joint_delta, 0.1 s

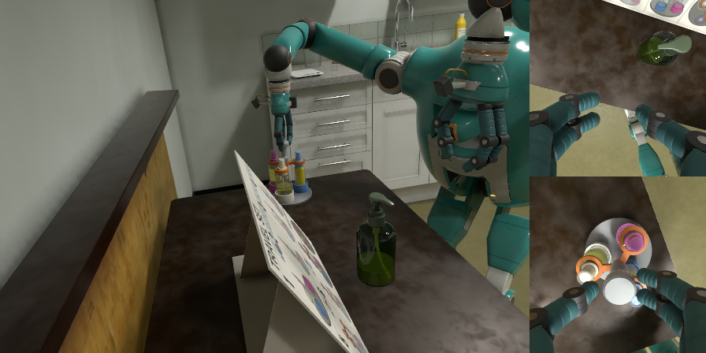R joints 19 115 9 116 -70 81 -1, 405 -394 172, 1 -1 -100, -82 -57 0, 37, tips 0 -28 145, 12 27 147, -12 27 147. L joints 119 65 -60 99 -77 101 -45, 513 149 280, 9 -8 -99, -33 -94 5, 35, tips 0 27 145, 12 -26 146, -12 -25 146. Torso joints 383. Base. Camera 1116 398 527, -57 -72 -39, -75 65 -11

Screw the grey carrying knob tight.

R490490518504491511208501t500500500i500500500m500500500 L500500500500500500500501t500500500i500499500m500499500 B500500500
